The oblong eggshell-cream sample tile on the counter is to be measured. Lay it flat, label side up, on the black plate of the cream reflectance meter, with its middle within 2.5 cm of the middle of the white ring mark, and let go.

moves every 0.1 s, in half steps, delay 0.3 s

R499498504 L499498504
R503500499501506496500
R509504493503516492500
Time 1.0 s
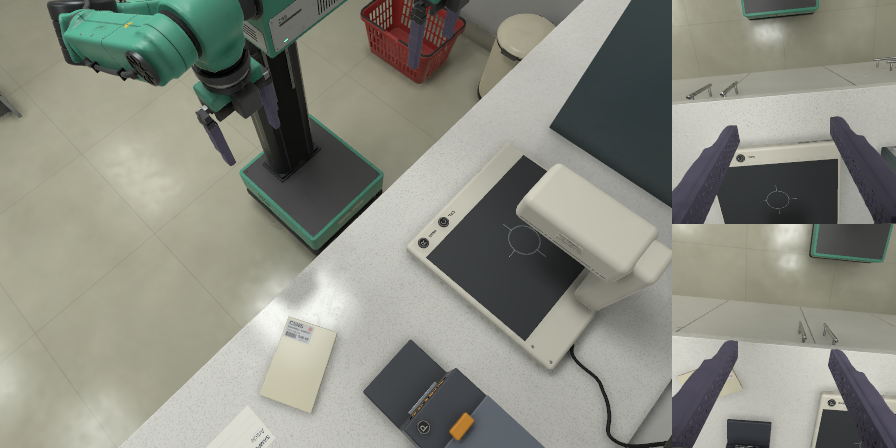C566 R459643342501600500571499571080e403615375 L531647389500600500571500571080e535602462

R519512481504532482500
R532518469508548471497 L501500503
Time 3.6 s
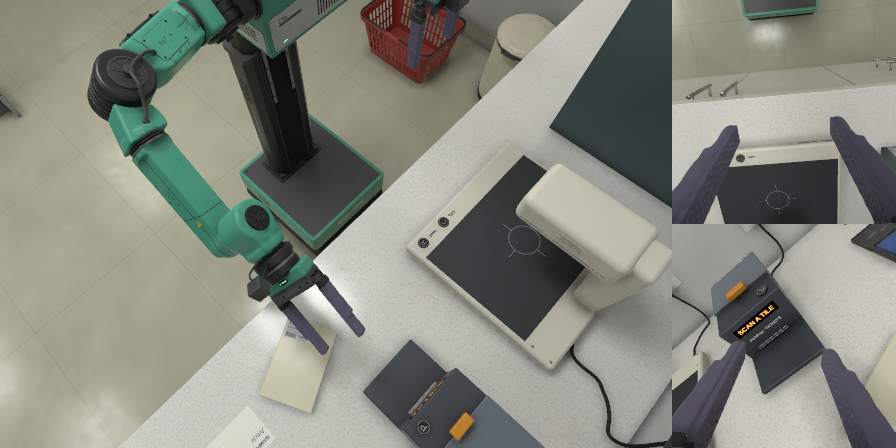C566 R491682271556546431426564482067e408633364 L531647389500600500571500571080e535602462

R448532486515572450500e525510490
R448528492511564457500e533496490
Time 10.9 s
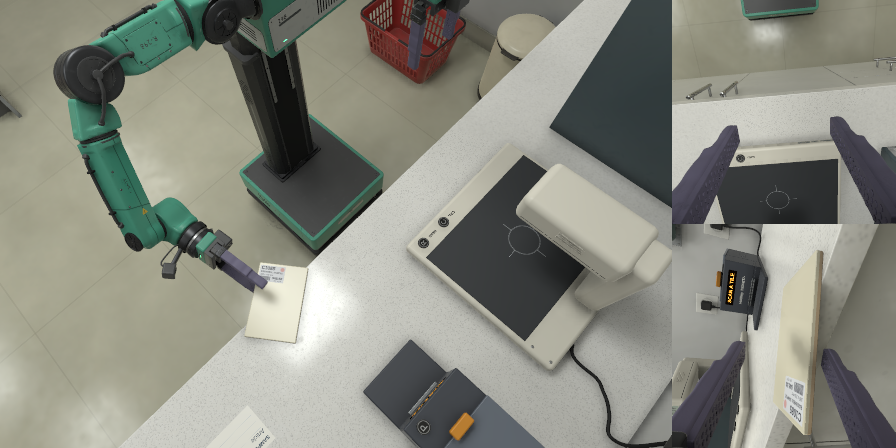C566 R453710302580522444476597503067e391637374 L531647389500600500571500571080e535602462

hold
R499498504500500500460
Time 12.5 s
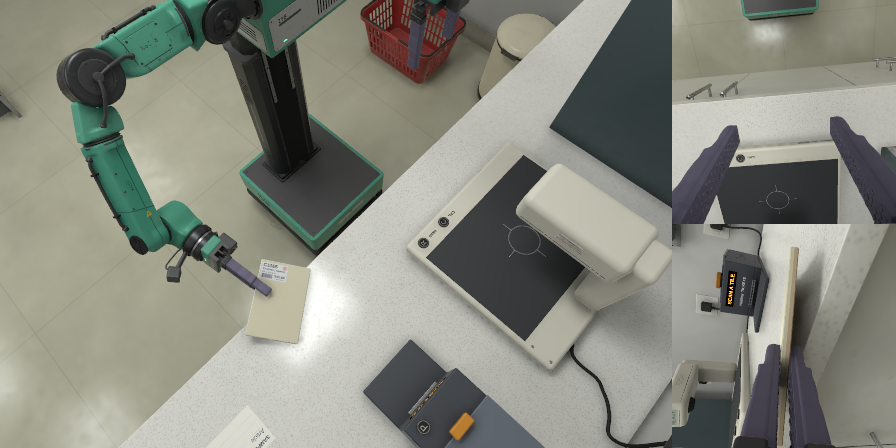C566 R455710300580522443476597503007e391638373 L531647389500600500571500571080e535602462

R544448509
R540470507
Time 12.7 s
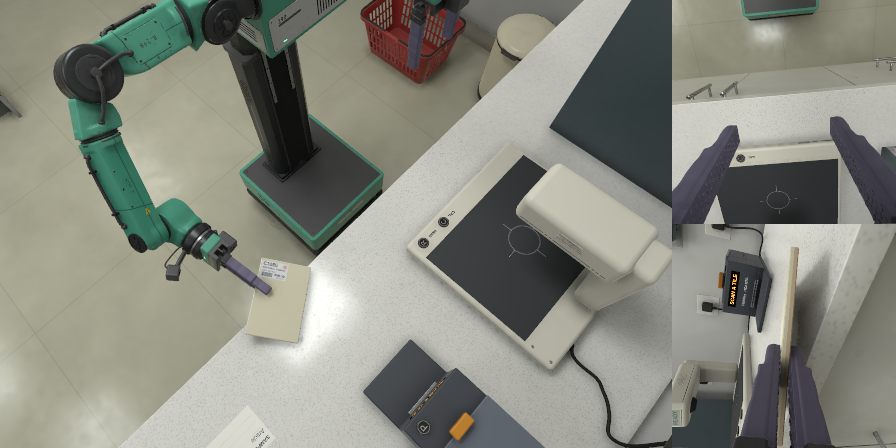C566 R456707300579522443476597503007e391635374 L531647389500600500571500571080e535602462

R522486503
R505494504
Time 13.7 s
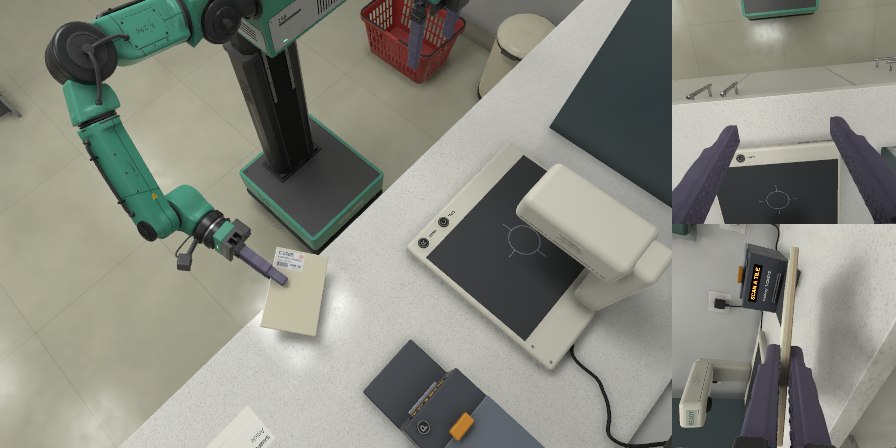C566 R465696302580522443476597503007e391628376 L531647389500600500571500571080e535602462

R579484559500502500500 L501480504
R588484562499502502500 L501476504
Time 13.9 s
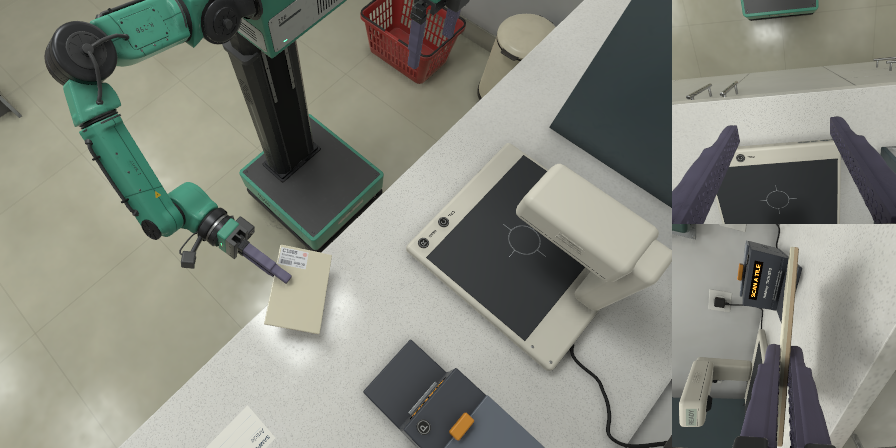C566 R467696303579522443476597504007e391628376 L531646389500600500571500571080e535602462

R593484562499502502500 L499474504
R593484560499504502500 L499472504
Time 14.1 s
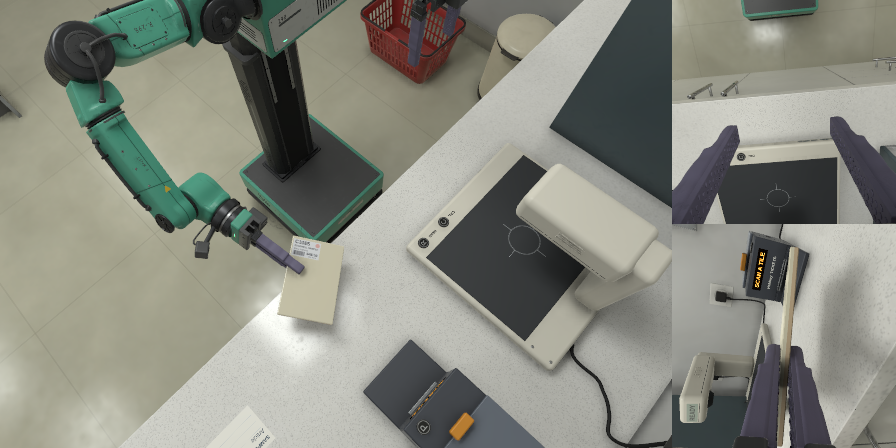C566 R474695308579522443476597504007e390629376 L531645389500600500571500571080e534602462

R593486556499506502500 L499472504
R590488550499506502500 L501470504
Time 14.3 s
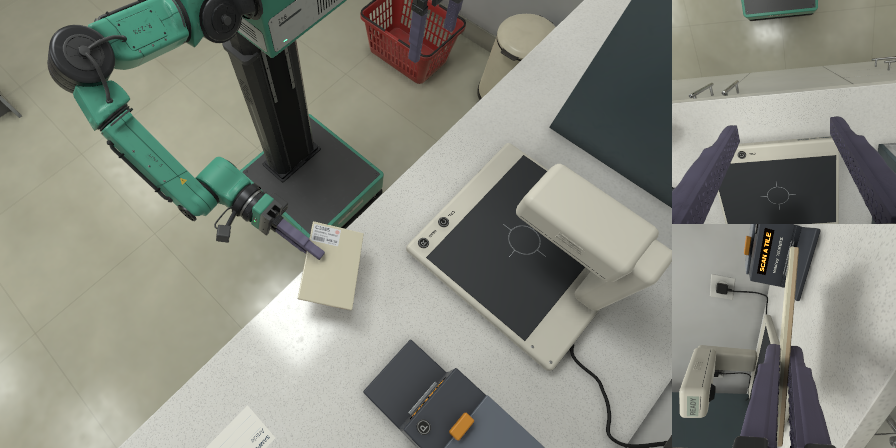C566 R484693314578523442474597504007e389632376 L531642389500600500571500571080e534601461

R589490544499508502500 L501470504
R592492540501510504500 L499472504
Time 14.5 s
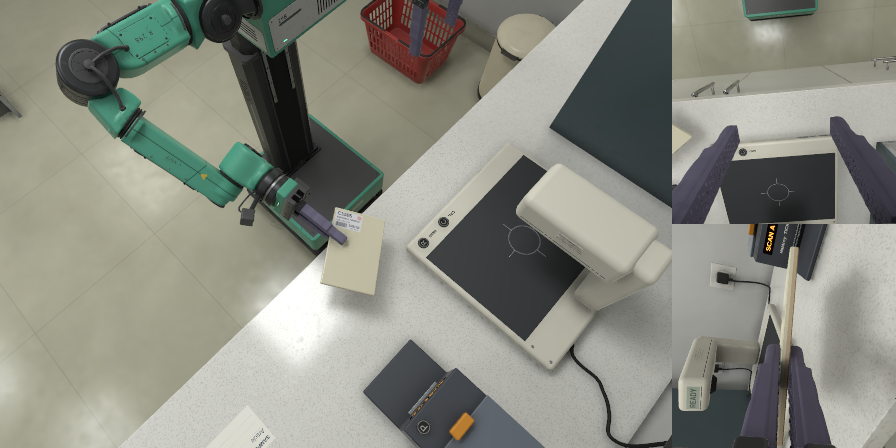C566 R495692321577524441473596505007e390639374 L531639389500600500571500571080e532601460

R598494540500508506500 L501472504
R605494539500508506500 L502474505
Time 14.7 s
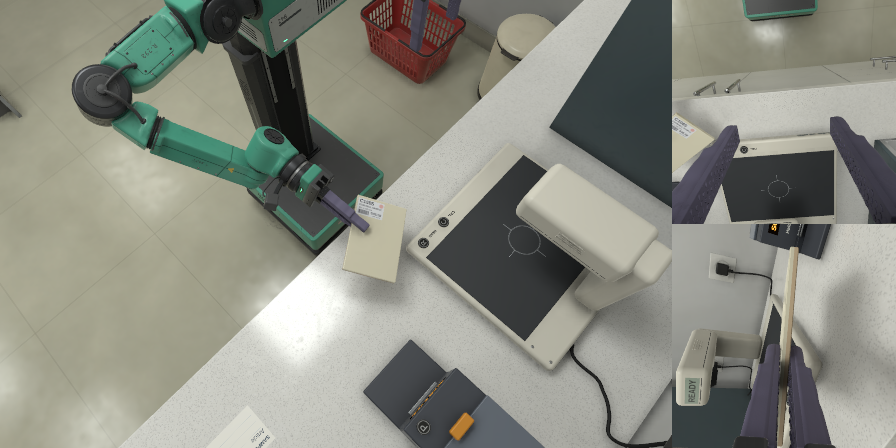C566 R505691326575526439472596506007e392651372 L531636389500600500571500571080e531601459

R606494530502508505500 L501480504
R607496522502510505500 L499482504
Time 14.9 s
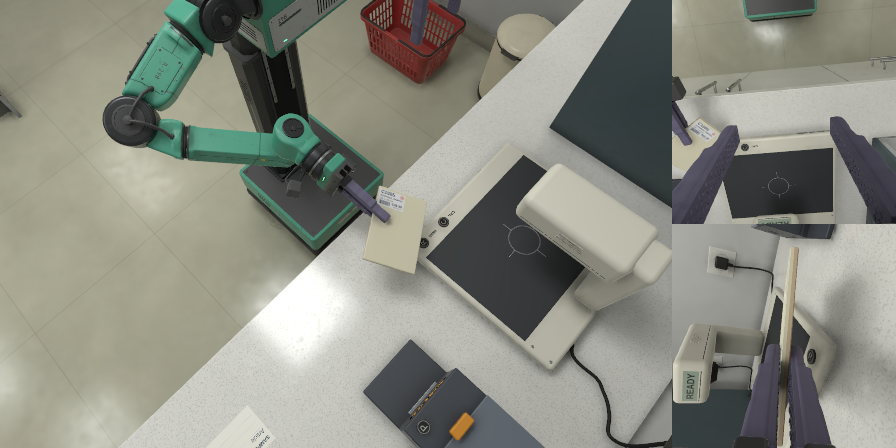C566 R514690330572528436471595508007e399669371 L531633389500600500571500571080e530601458

R605498513500510506500 L499486504
R606500507500510506500 L499490504
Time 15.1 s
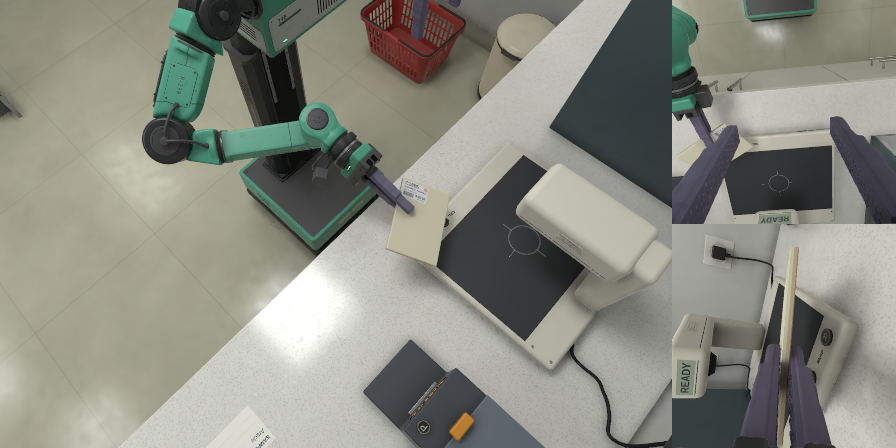C566 R526690333569530434468594509007e412682371 L531630389500600500571500571080e528601457

R602504498501510504500
R601508489501510504500
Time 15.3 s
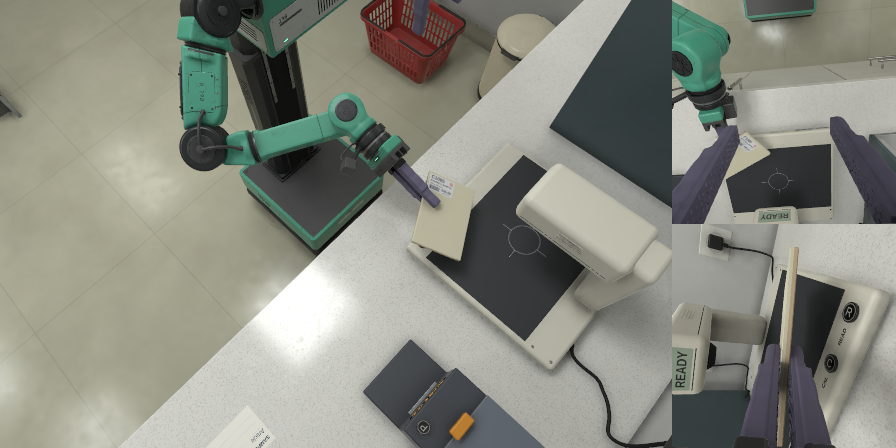C566 R538690336566532432467593512007e427687371 L531628389500600500571500571080e527601456

R598514479501508504500
R590520472501508504500
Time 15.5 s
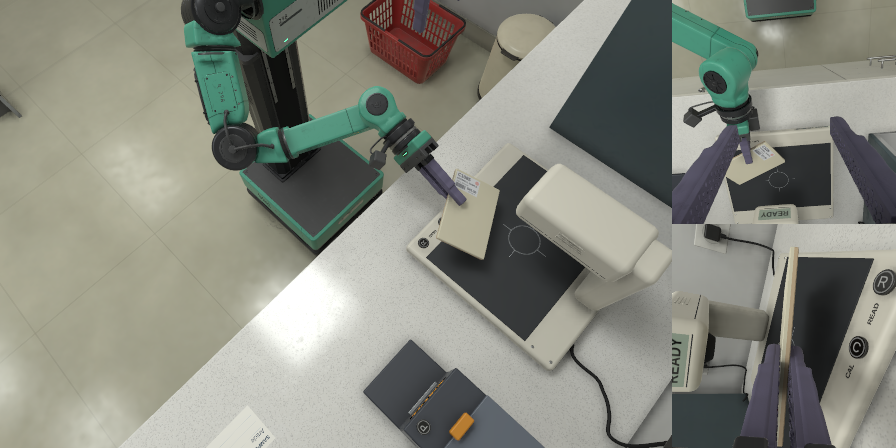C566 R550690336563535430464592514007e442689373 L531627389500600500571500571080e526601455

R567522472
R541522478500502500500
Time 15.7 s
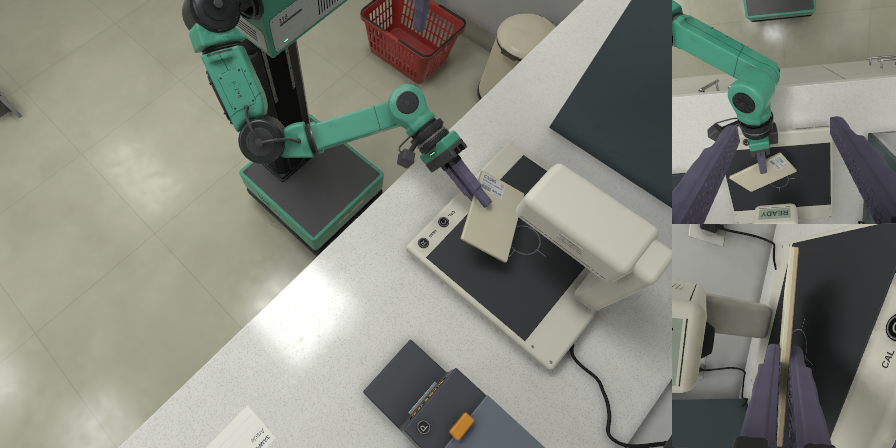C566 R561691335559536428463591516007e455687376 L532627389500600500571500571080e526601455

R518516485500502500500
R503508491
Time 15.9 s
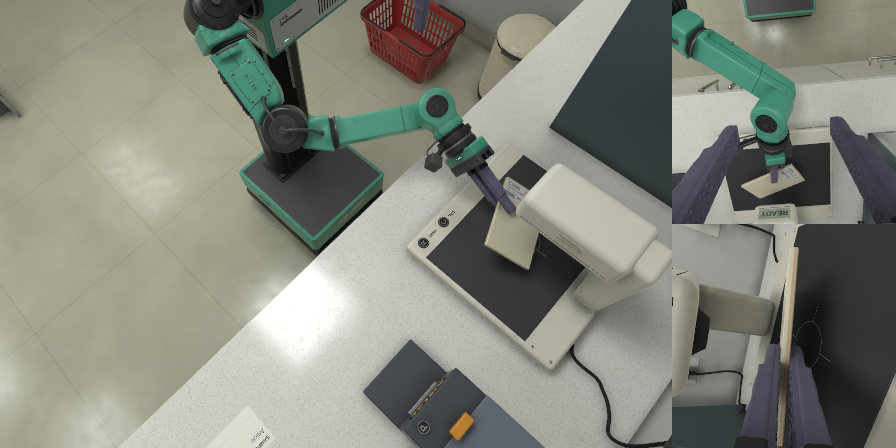C566 R572694332556538427461591517007e466683380 L532627389500600500571500571080e526601455

R497502497
hold
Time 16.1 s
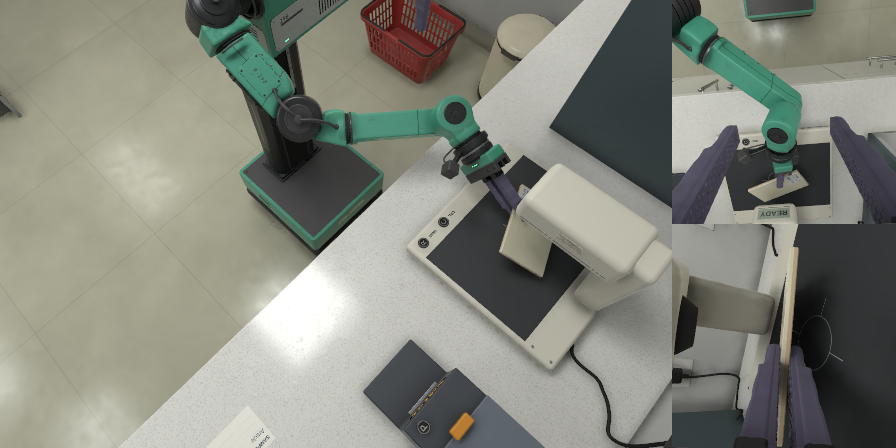C566 R578697330556539427461590518007e471680383 L532627389500600500571500571080e526601455

hold
hold
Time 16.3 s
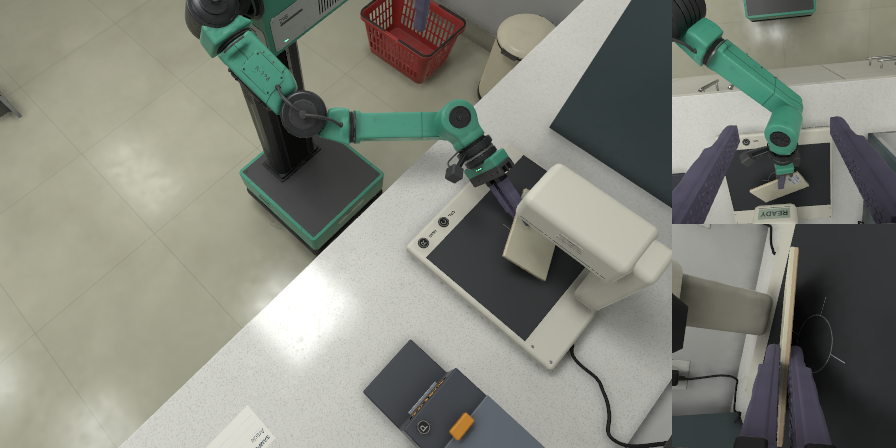C566 R579698329556539427461590518007e473679384 L532627389500600500571500571080e526601455

hold
hold
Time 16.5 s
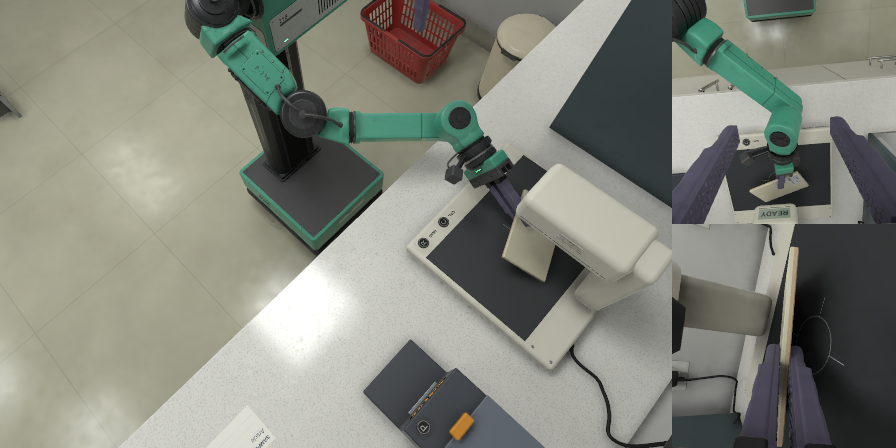C566 R579698328555539426461590518007e473679384 L532627389500600500571500571080e526601455

R496496501 L495498507
hold
L496498505
hold
